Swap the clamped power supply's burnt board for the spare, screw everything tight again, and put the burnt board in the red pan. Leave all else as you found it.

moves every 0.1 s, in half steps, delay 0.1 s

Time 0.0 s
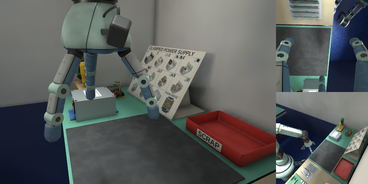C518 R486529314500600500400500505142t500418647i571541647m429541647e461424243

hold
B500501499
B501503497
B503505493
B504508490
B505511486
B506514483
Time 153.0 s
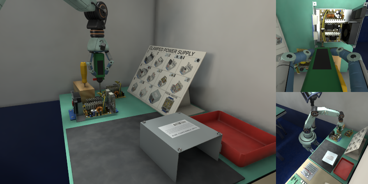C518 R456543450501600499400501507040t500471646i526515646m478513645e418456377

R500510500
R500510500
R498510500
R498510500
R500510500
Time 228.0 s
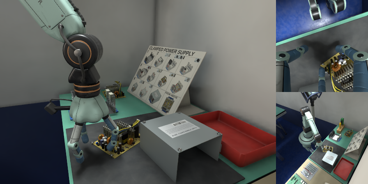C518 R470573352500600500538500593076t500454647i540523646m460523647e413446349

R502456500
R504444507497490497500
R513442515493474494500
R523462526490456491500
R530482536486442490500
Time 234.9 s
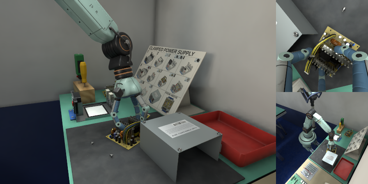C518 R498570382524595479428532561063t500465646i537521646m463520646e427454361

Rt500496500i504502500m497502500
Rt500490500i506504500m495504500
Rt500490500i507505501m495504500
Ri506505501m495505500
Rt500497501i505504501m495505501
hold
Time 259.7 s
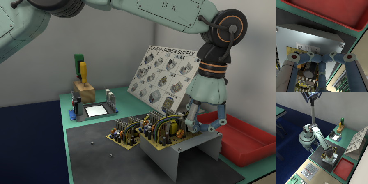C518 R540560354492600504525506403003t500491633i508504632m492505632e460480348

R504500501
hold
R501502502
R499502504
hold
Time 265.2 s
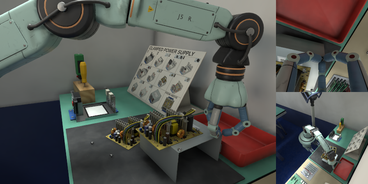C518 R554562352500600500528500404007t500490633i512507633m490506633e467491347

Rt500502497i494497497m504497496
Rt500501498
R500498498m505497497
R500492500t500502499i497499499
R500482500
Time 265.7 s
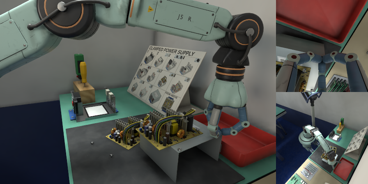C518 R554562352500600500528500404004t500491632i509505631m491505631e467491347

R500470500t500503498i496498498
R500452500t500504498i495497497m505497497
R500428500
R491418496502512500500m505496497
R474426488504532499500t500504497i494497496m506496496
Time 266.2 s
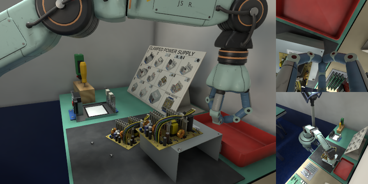C518 R554551352500600500528500404003t500491632i509505632m492505632e467490347

R458448478504550499500i494496495
R447476473506564499500t500505496m506496495
R443496472508570500500i493496495m507495495
R439500469510574500500t500506496i492496494m507495494
R439498469510574502500
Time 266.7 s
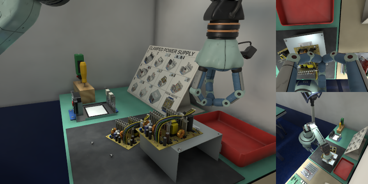C518 R542540347502600505480505402003t500491632i509505632m492505632e454472344

R439498469510574502500
R439500469509574504500
R439498469509574504500
R439500469511574507500
R441500472513572507500
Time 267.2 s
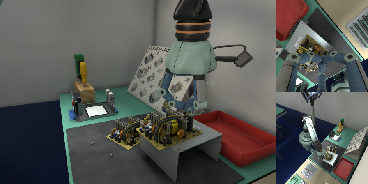C518 R526539338506599511421512440003t500491632i509505632m492505632e438458342

R443500470513570507500
R443502470515568508500
R452516476526554504500
R471536483543532492500
R486552490547516484500
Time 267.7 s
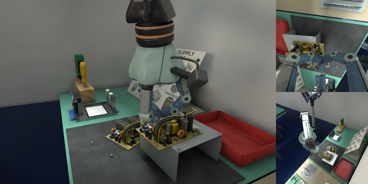C518 R510541331511597523401511501003t500491632i509505632m492505632e426451341

R500558502539506483500
R507554512528502486500
R510544517512500493500
R506530516
R502514509
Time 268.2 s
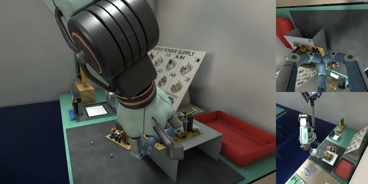C518 R510555333525583550403521513003t500491632i508505632m491505632e431454335

hold
R500500500i493495494
hold
R503506505
R505514512
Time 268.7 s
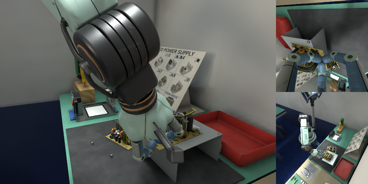C518 R511556334525583550403521513003t500491632i509505632m492505632e432454335

R507518514
R505516512
R502512509
R501508504
R501506502
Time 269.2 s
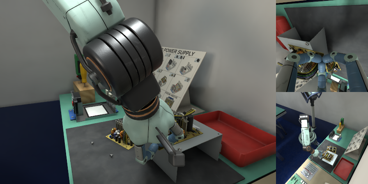C518 R512560337525583550403521513003t500491632i509505631m492505632e434455335

R501504502
R501504502
hold
hold
hold
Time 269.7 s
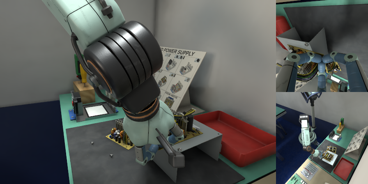C518 R512561337525583550403521513003t500491632i508505631m491504632e435456335

R501502504
R499502504
R498502501
R498502500
R499502498
R501502496
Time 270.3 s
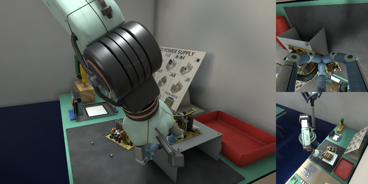C518 R512561338525583550403521513003t500491632i508505631m491504632e434456335

hold
R502502499t500507495i494494495m507495495
hold
R502502500
hold
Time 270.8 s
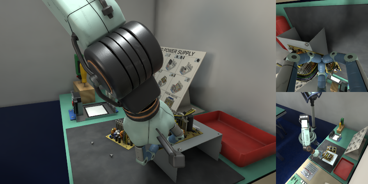C518 R512561337525583550403521513003t500491632i508505631m491504632e435456335

R501502502
hold
R500504502
hold
R501504502
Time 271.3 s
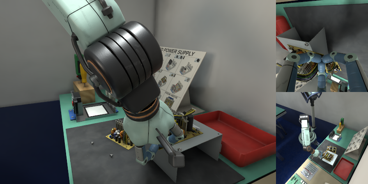C518 R512561337525583550403521513003t500490633i508504631m491504632e435456335

hold
hold
Rt500504497i497497498m503497497
R501504502500500500500t500501500i499500500m501500500
Rt500498500i502501500m498501500
Rt500496500i503502500m497502500
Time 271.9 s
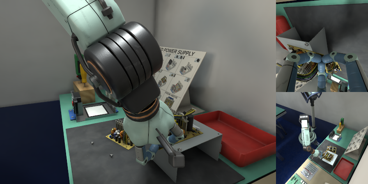C518 R512561338525583550403521513003t500490633i508504631m491504632e435456335

hold
hold
R499498498i502501501m498501501
R497490495m498501501
R495480488i500500501
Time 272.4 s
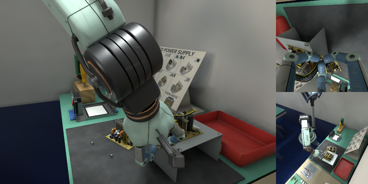C518 R512561337525583550403521513010t500487632i511506631m489506632e435456335

R492474484i500500501
R493478486i500500501m500501500
R497488493
hold
Ri501500501
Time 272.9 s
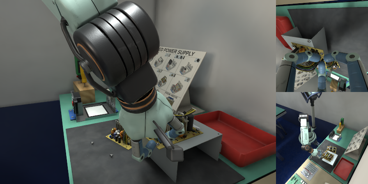C518 R511556334525583550403521513011t500486633i511506632m488507632e432454335

hold
R497492495t500496500i504502500m497502500
R491474486i503502500
R489450479
R490430483500498500500
R488434497493486494500
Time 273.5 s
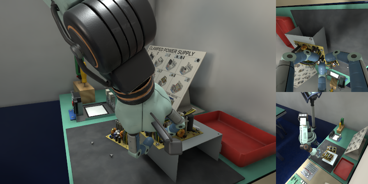C518 R509550332525583550403521513018t500483633i515508632m486508632e429452336

R482458514482468488500
R477478525473452483500
R472492530468442480500
R470498532467438482500
R470498532469438484500
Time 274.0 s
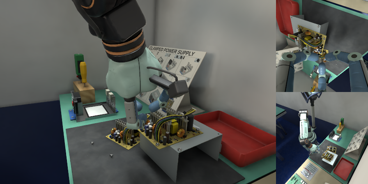C518 R504540335521589541408532476018t500483632i515508632m485509632e419448341

R470500532469434484500
R470500532470434489500
R470500532473434492500
R470498532473432494500
R470498532474432496500
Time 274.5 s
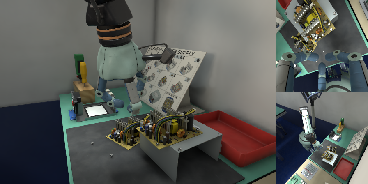C518 R495540343512596525446527420018t500483632i515508632m485509632e410445346

R470500532476432498500
R470504532477430501500
R472508532479432503500
R475528529483440504500
R478556522486452505500
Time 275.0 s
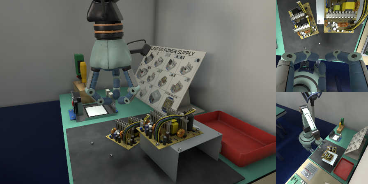C518 R486541351504600506508506401018t500483632i515508632m485509632e405444348

R487582513493468504500
R494594507498486501500
R498600501
R500598500500500500500
R500582500
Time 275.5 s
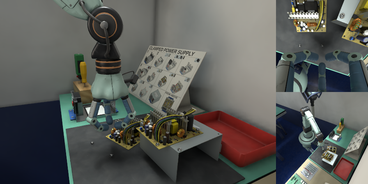C518 R483563355500600500534500406018t500483632i515508632m485509632e415447349

R498562500
R498538500
R500516500
hold
hold
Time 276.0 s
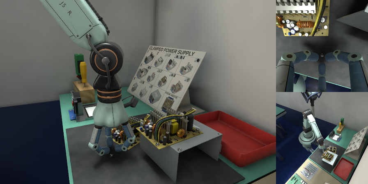C518 R483577355500600500534500406018t500483632i515508632m485509632e425451350

R499516496
R498530491500498500500
R499528494
R501518496
hold
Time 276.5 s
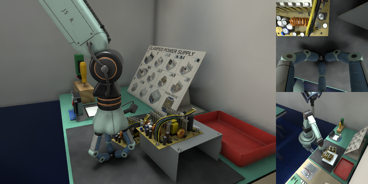C518 R483582354500600500534500406018t500483632i515508632m485509632e428452350

R500502500
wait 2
Rt500505500i496498500m504498500
hold
Rt500505500i496498500m504497500
Rt500504500i496498500m504497500
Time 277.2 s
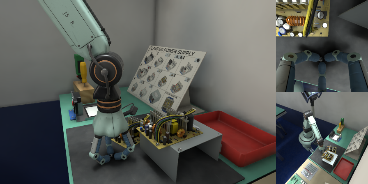C518 R483583353500600500534500406013t500486632i513507632m487508632e429453350

Rt500504500i496498500m504497500
Rt500504500i496498500m504498500
Rt500504500i496498500m504498500
Rt500501499i497498498m503499498
Rt500503497i494497495m506497495
